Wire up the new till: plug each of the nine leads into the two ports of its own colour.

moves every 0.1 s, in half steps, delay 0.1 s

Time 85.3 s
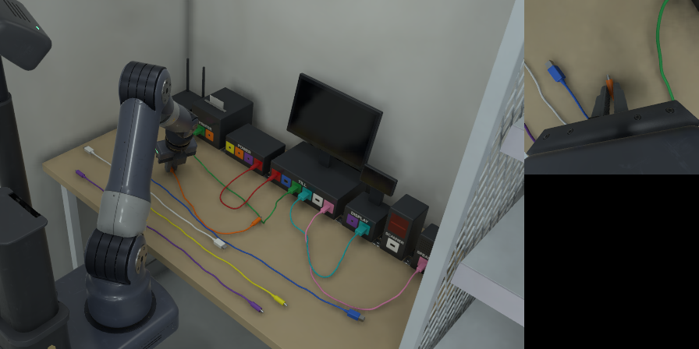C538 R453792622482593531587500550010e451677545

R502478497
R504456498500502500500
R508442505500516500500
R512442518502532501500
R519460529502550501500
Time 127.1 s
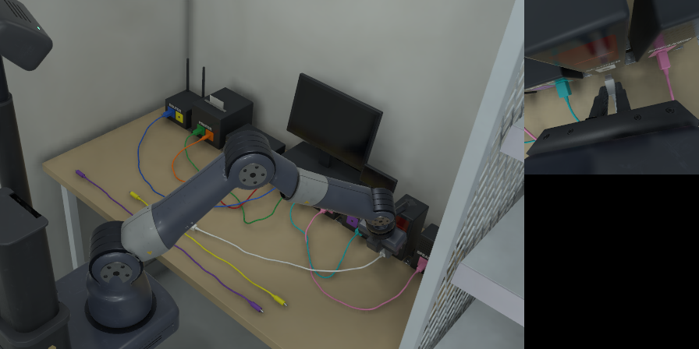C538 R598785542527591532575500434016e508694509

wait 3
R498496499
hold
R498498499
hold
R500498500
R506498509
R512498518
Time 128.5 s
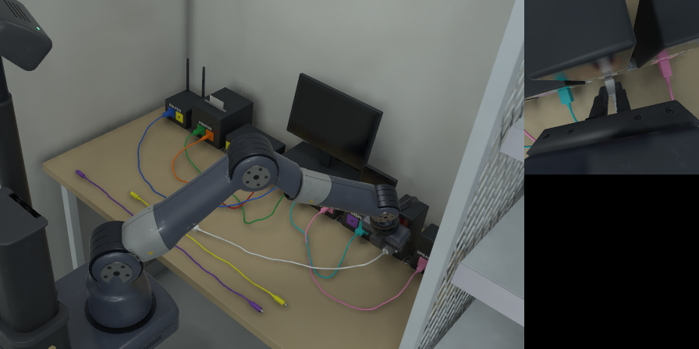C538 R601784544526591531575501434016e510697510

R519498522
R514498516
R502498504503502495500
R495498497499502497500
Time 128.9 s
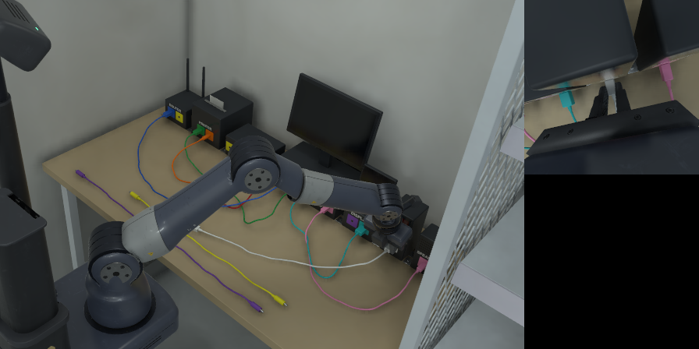C538 R602784545526591531575501434016e510698511

R493498496
R495498497
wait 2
R499498502
R501498506500500500511
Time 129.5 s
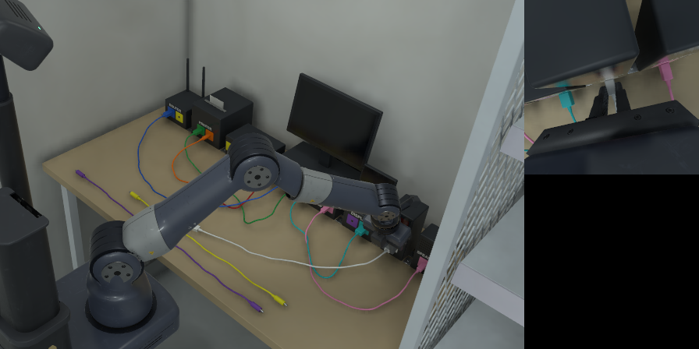C538 R602784545527591531575500434016e510697511

R503498507
hold
hold
R498496496
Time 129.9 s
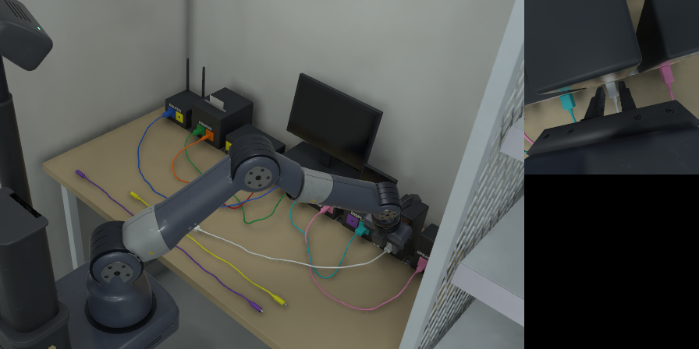C538 R602784546527591531575500434027e510697511

R490478489
R480456480500498500500
R459438464500496500500
R434436455500490500500
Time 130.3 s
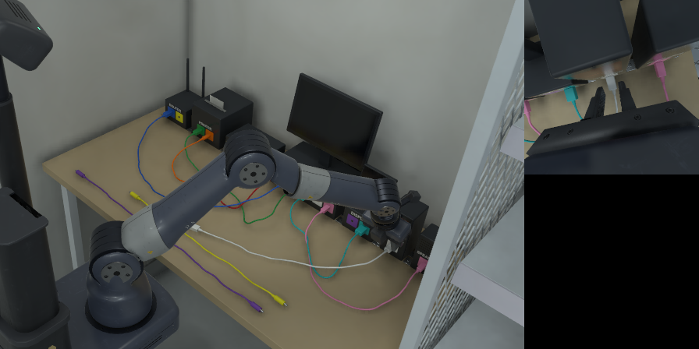C538 R599778543527591531576500435027e508694510

R402456475499472502500
R375482505499452502500
R363498523499440502500
R362502529499438502500
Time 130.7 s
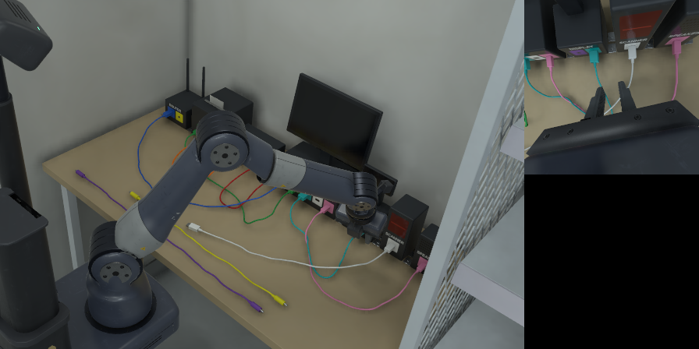C538 R577771540518591537589500455027e494681505

R361504531497436501500
R361504531497436501500
R362504529499436502500
R360504528499434502500
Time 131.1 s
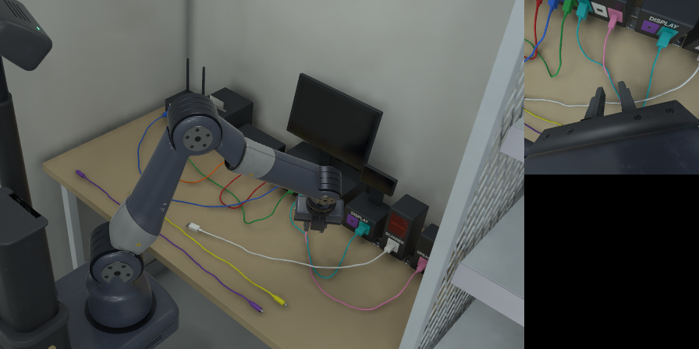C538 R548771546500592540600500500027e480672506

R363504528497436501500
R361506527497436501500
R362506525499436502500
R362504525499436502500
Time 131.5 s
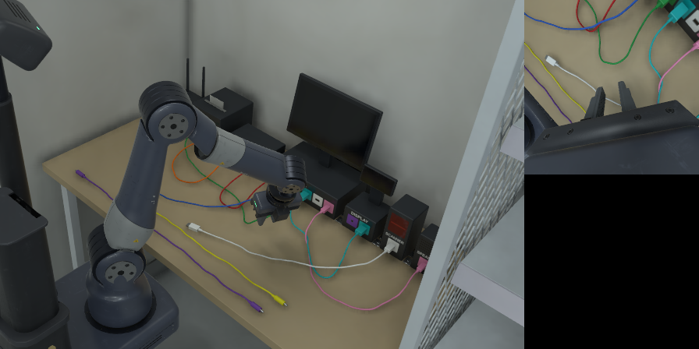C538 R518773551482592534589500546027e467667507

R362504525498436499500
R370506523498440499500
R392514520499450502500
R419526519499464502500
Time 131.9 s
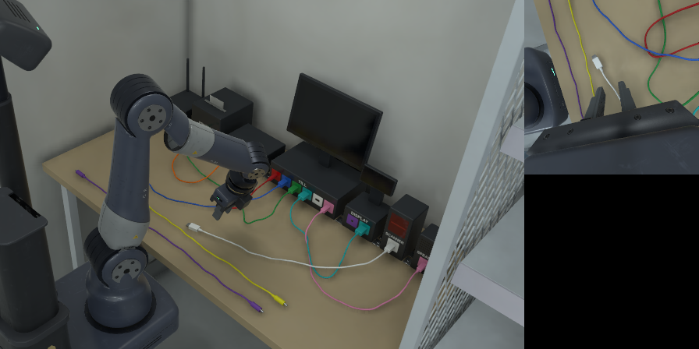C538 R490774556470593522560500580027e455664506

R451532513500480500500
R476532508
R492520505
hold
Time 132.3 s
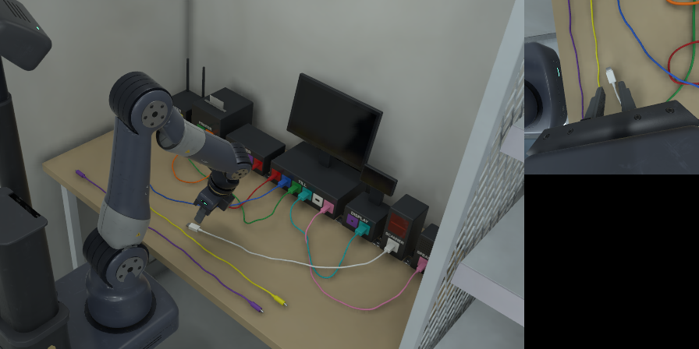C538 R481780558467593518550501587027e455665510

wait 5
R501500498
hold
hold
R500500500
hold
hold
R500502500500496500500
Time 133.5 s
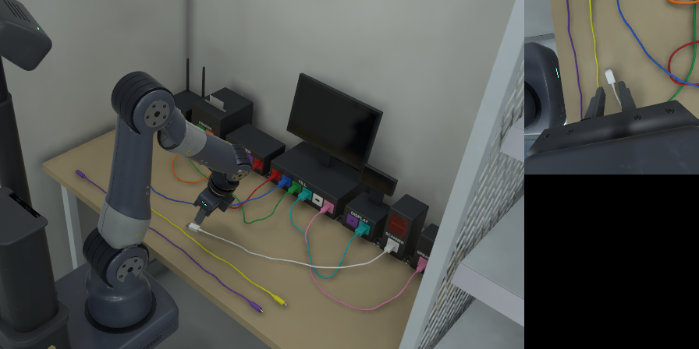C538 R481781559467593518550501587027e456665510

R498502499500492500500
hold
hold
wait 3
R501500498502498501500
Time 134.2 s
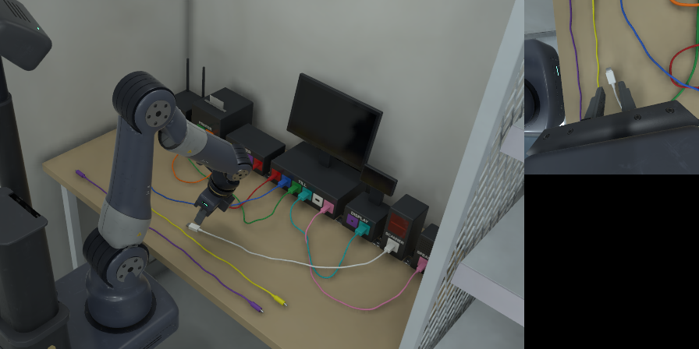C538 R481781559467593517547501588027e456665510

hold
hold
R501500498
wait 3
R494514501
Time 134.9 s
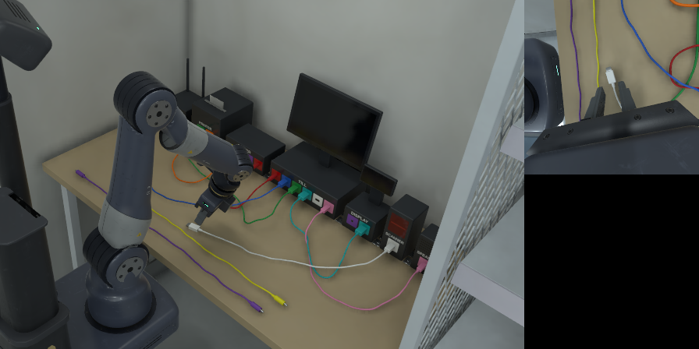C538 R481781558466593517546500589027e457665511

R488528504498498499500
R484538506
R484540506
R487534506
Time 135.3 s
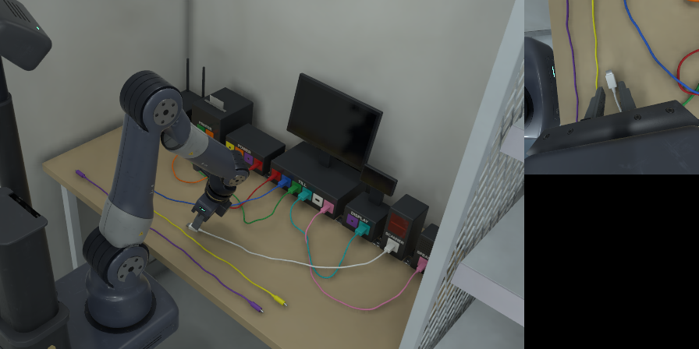C538 R478787559466593516545501589027e459666514

R491526503500500500473
R496514500
R498504499
hold
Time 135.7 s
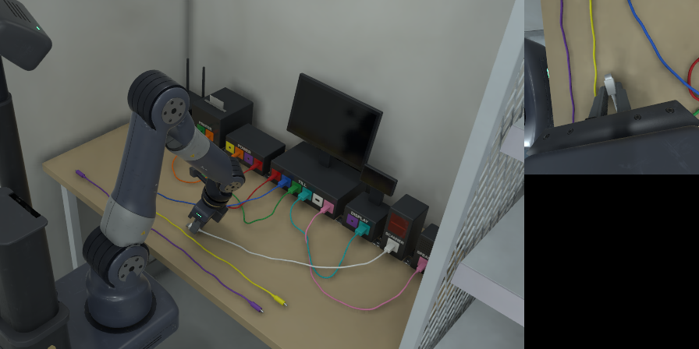C538 R477792560466593516545501589016e462668517

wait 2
R501478498
R506456499500502500500
R524440504500516500500
R547440509500534500500
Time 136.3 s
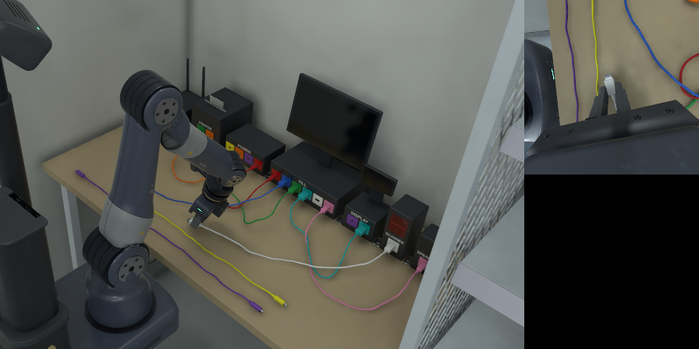C538 R479784560467593517550501587016e457666513

R571456515500552500500
R585476519502566501500
R593488522502572501500
R594490520501572498500
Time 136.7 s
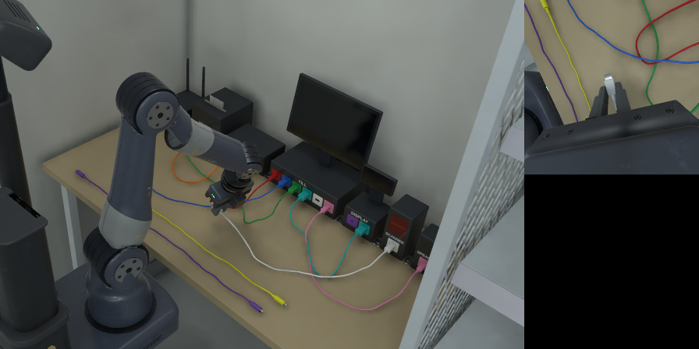C538 R496778565478593531583501556016e459666510

R594492520499572497500
R593494518498572499500
R595496519500572500500
R593498518501572498500
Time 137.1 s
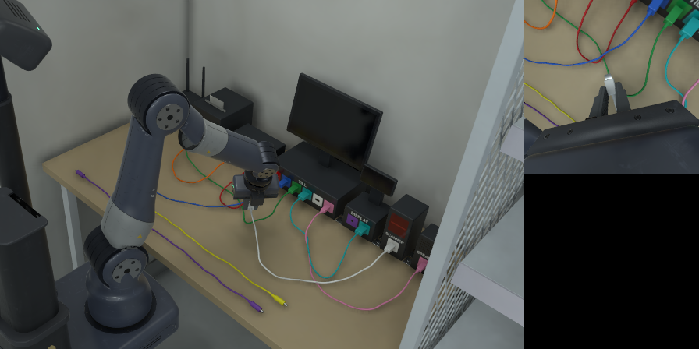C538 R517776569497593537600501505016e464667512

R593502515501570498500
R595504516501570498500
R595506516500570500500
R588510519500566500500
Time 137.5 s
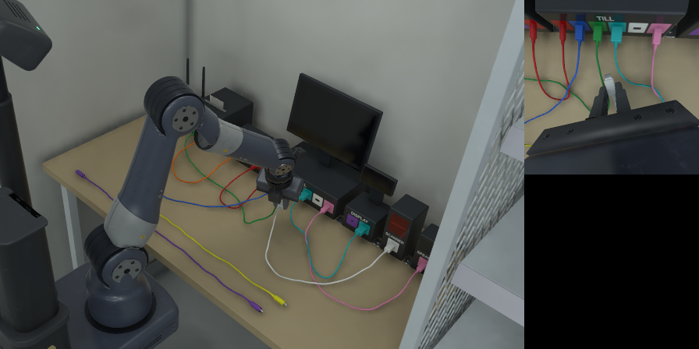C538 R535777573514593534592500460016e470670516

R572520525500548500500
R554528530500526500500
R538528527499512497500
R524524522
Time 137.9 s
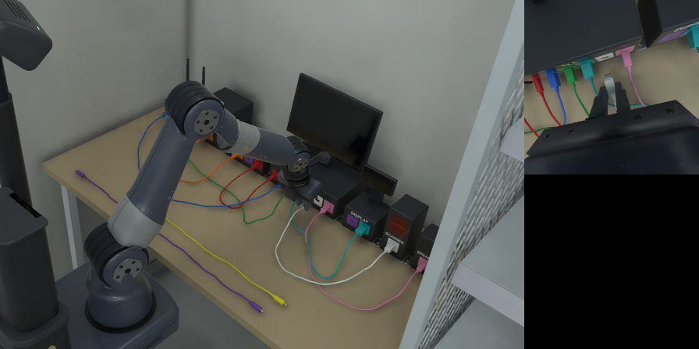C538 R549782578524593528576500435016e479676523

R510514514500500500500
hold
hold
hold
hold
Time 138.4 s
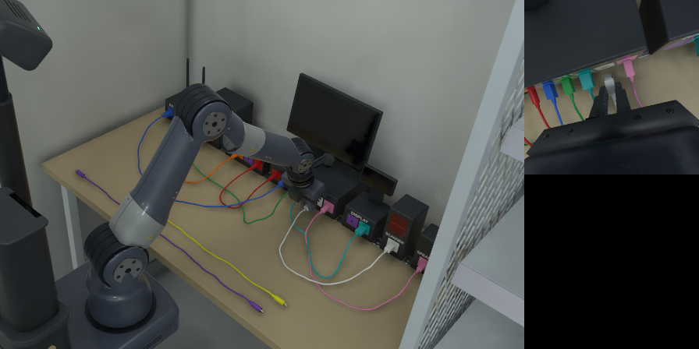C538 R552785581524593527575500434016e482679526

hold
hold
hold
R497498498
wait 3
R507498507
R515496514
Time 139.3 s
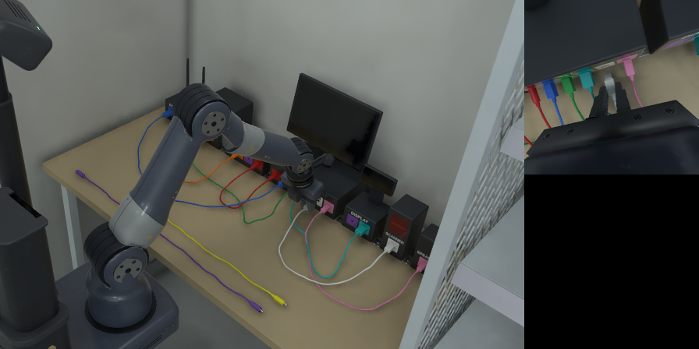C538 R551785581524593527575500434016e482679526

R514498516503500499500
R512498515
R513498513502500497500
R515498514
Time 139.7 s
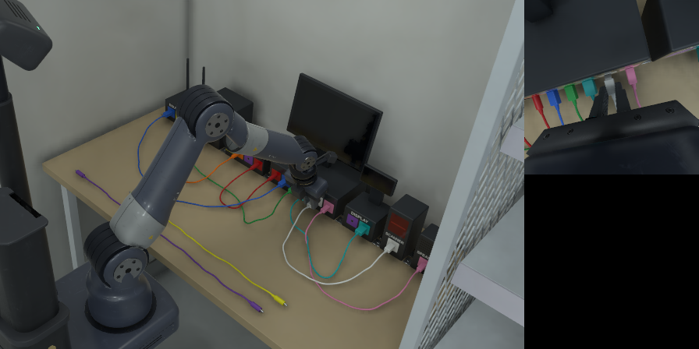C538 R554785584524593528575500434016e484680528

R517498518505500496500
R517498521
R515498517
R513498513
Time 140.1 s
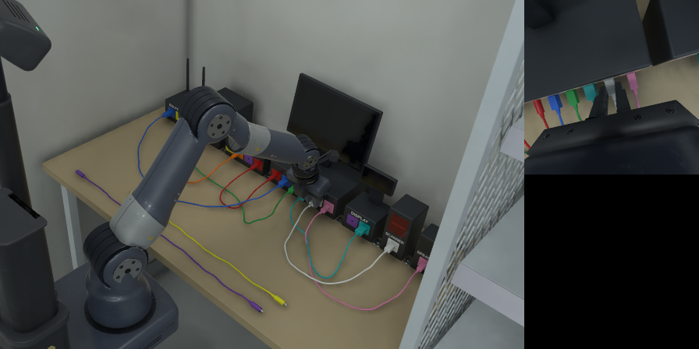C538 R555785585524593528575500434016e485681529

R504498505502500497500
R498498496501500498500
R494498494
hold
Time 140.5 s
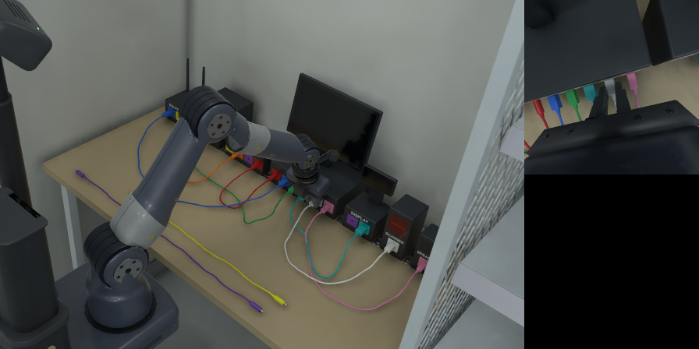C538 R555785585524593528575500434016e485681528

hold
R500496500499500502500
R504496505499500502511
hold
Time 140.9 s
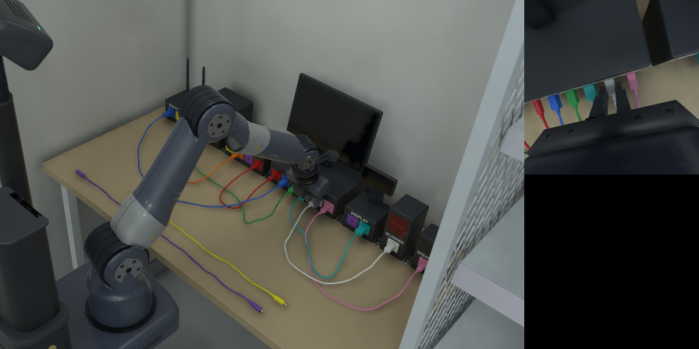C538 R555785585524593528575500434017e485681529

R502500501
hold
R498496496
R492480490
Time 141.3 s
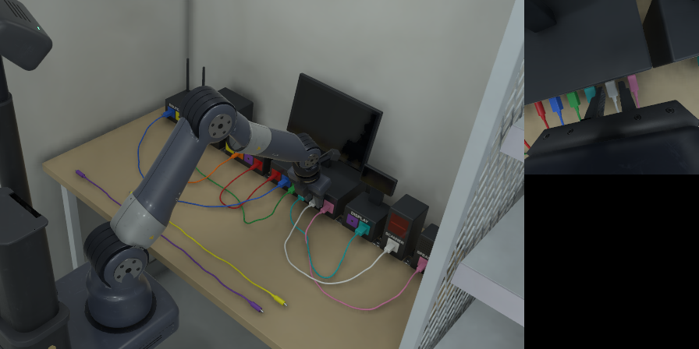C538 R556784586524593528575500434027e485681529

R481460481
R462442463500498500500
R441436452500492500500
R407454466500476500500
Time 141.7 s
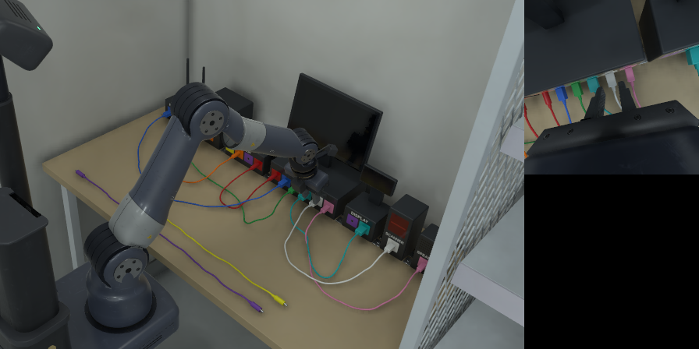C538 R550775580524593528576500435027e476674521

R380480487501460498497
R369496503501452498500
R364502507502448501500
R365504510502446501500
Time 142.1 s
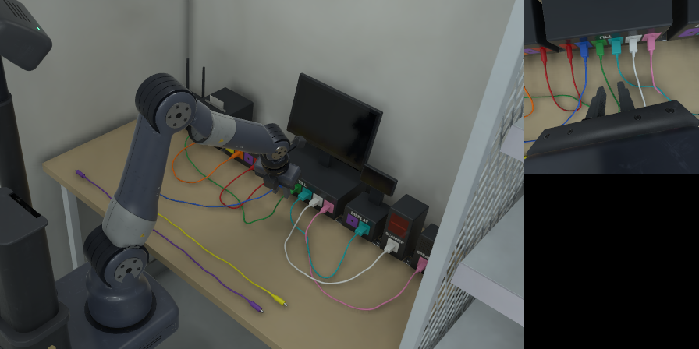C538 R528771578518592534590499455024e464668515

R364506512502446501500
R364506512502446501500
R363504509502446501497
R361504508502446501500
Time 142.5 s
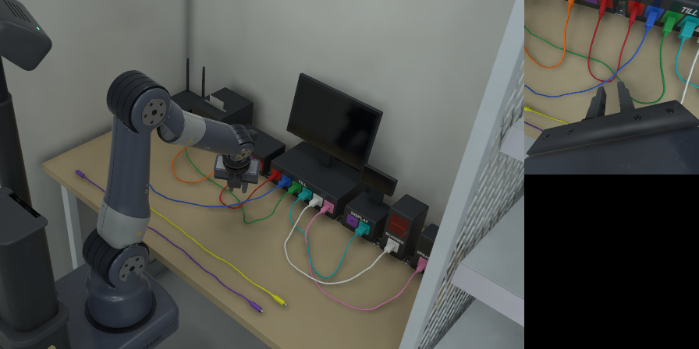C538 R496772580501592539600500498023e450664508

R361504508502446501500
R363504509503446502500
R364504507502446504500
R365504506501448503500
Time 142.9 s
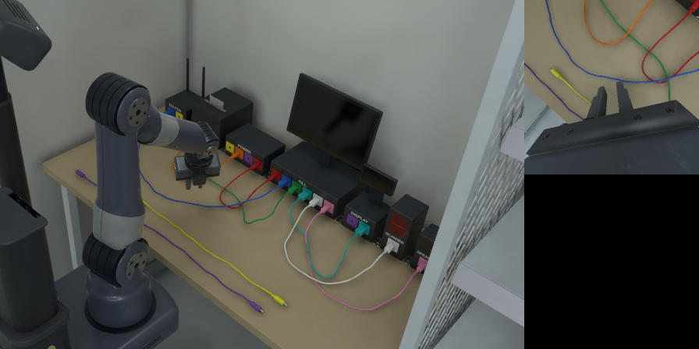C538 R470773581488592538595499532021e444663504

R370506506501450503500
R389516509501458503500
R420526513501470503500
R452532514501484503500
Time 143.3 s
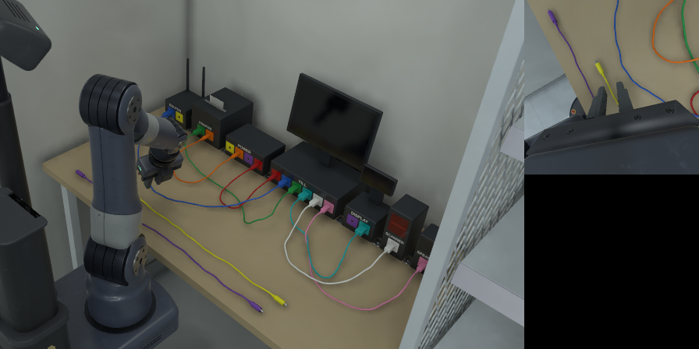C538 R443775582475591532578500563021e442663504

R478530512
R494518506
R499506502
R500500500
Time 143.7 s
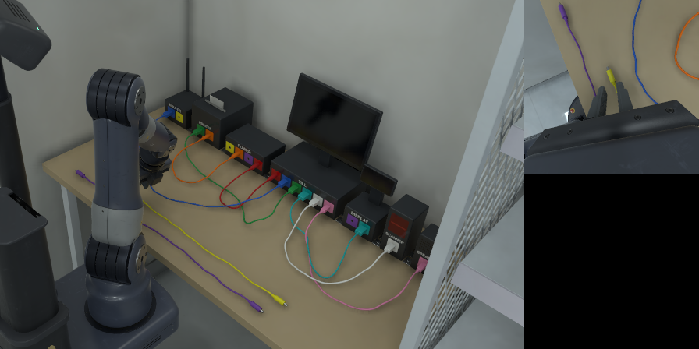C538 R437781584471591530573501568021e443664512

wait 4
R503500499
hold
hold
hold
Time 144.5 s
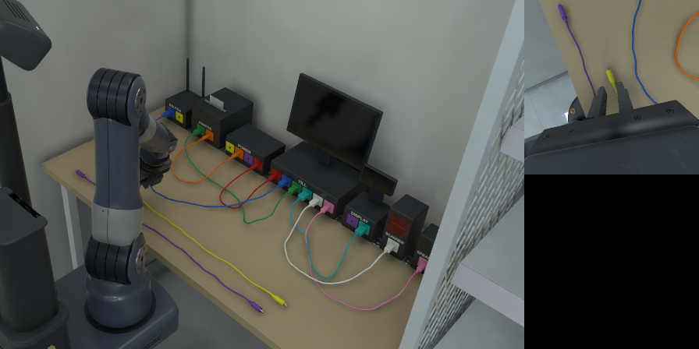C538 R437781584471591530573501568021e443664512

R495512504500492500500
R491528511500486500500
R487538516500486500500
R487540516500488500500
R488534511
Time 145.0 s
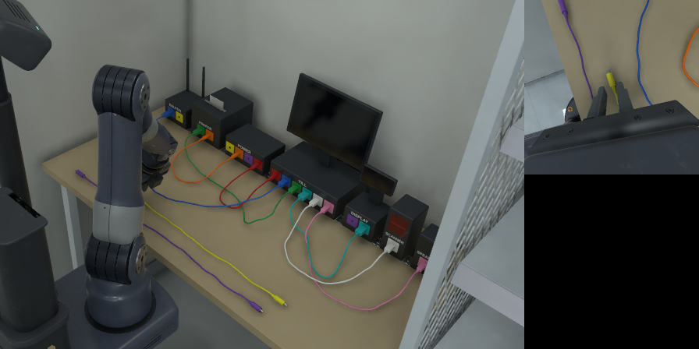C538 R435786586469591528568501574021e444666519

R491524506503498499479
R494512501
R500504500500500500500
R501500498
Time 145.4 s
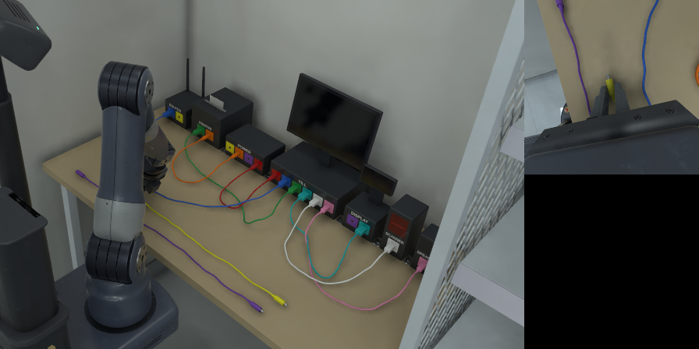C538 R433792588469591527565500576012e445668526

hold
hold
R502478497
R504454500500502500500
R506438528500518500500
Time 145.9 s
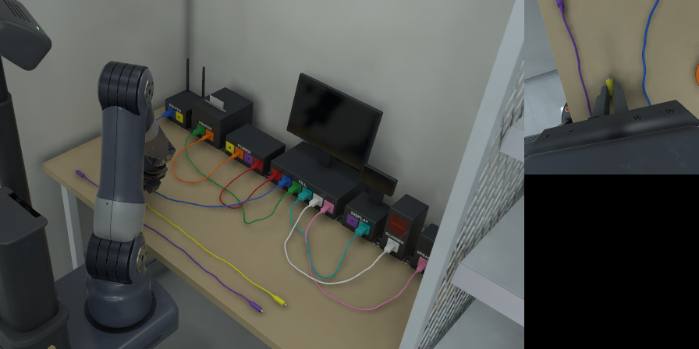C538 R433789588468591527565500576010e444666522

R507440562500536500500
R509456596500554500500
R513474620502568501500
R513486627502574501500
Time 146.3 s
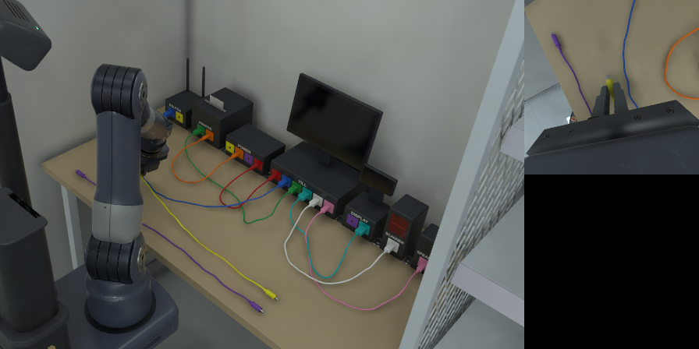C538 R435779600476591533582500558010e442666521

R512490625502572501500
R512492622502572501500
R513494620502572501500
R514498621503574499500
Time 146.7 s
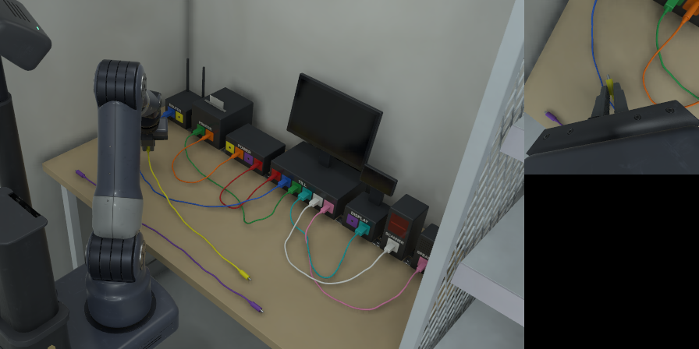C538 R437777628497591541600500508011e440672536

R514502621503574499500
R514506621502572501500
R516510615500568500500
R521520592501550498500
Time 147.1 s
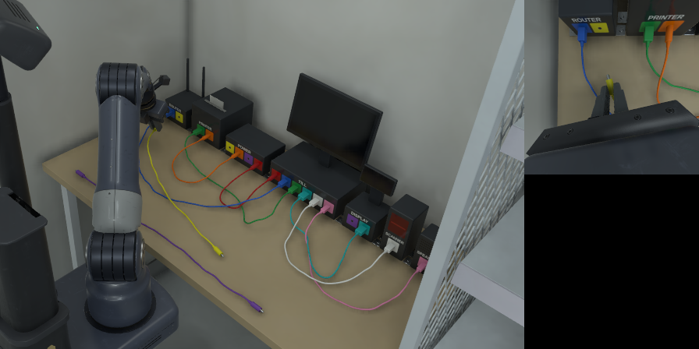C538 R440777658521591536587500451011e434691562

R527528568503530499500
R529528543502514501500
R525526528
R515516514
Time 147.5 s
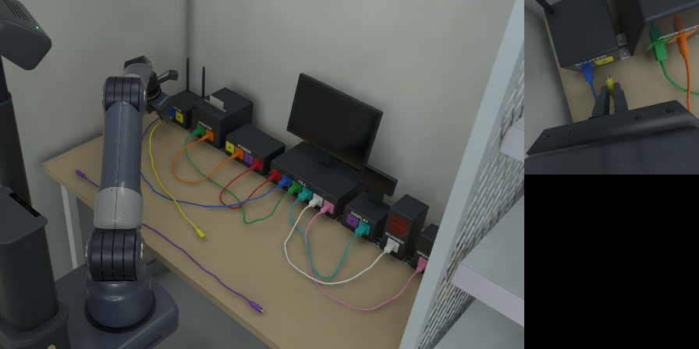C538 R445782671528591531575500434011e435702572

hold
R501498498
R499498497
hold
hold
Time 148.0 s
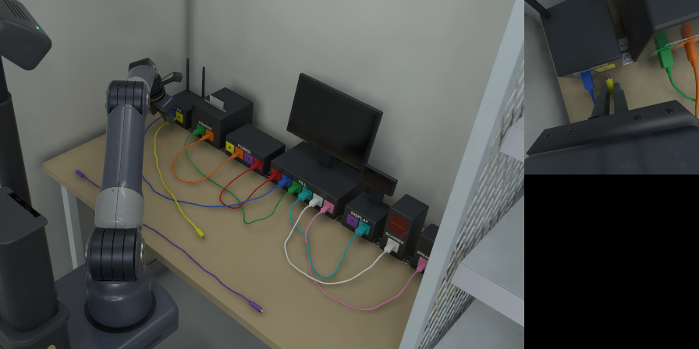C538 R446785673528591532575500434011e435705574

hold
hold
hold
R499496497
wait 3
R507498504
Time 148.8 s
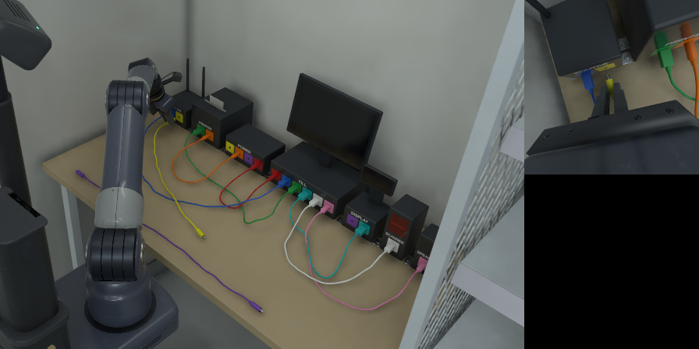C538 R446785673528591532575500434011e435705574

R514498511
R516498515
R515498514501500498500
R514498511502500497500
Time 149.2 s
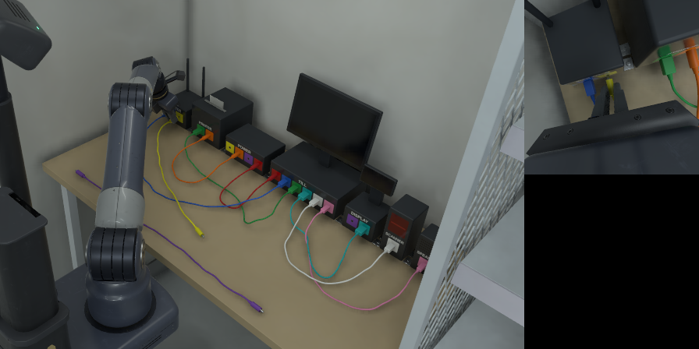C538 R449785676528591531575500434011e436708575

R515498514504500498500
R518498516
R516498515504500498500
R516498515
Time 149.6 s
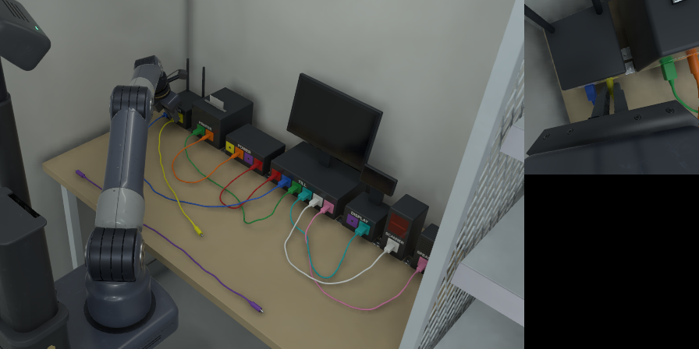C538 R450785677528591531575499434010e437711577

R515498514
R506498506506500499500
R499498497503500499500
R499498494502500501500
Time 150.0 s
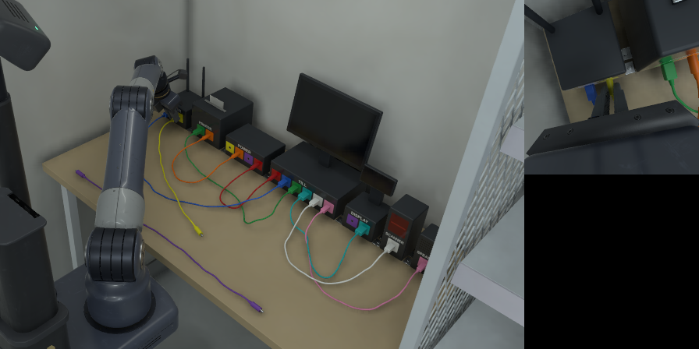C538 R450785677528591531575499434010e437710577

hold
hold
R504498500
R507498504498500499511
